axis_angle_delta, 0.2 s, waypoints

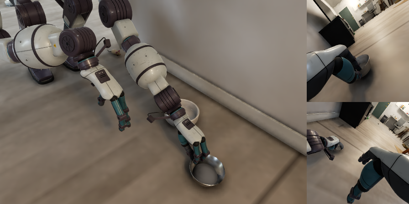R 789 -106 258, 0 0 -100, 100 0 0, 119, tips 21 -14 152, 30 130 154, 6 130 155. L 1010 101 50, 35 1 -94, -94 0 -35, 0, tips 21 -48 153, 29 -66 154, 7 -67 154. Camera 1333 -416 827, -56 51 -65, 66 75 2

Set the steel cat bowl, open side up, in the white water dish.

right position: 0.0 0.0 0.0; thumb: 0.0 0.0 0.0
left position: -1.1 0.5 2.5; rotation: -0.70 0.18 -0.69 0.1; thumb: 0.3 -2.2 -0.9; index: 0.0 1.4 -0.6; middle: 0.0 0.8 -0.4
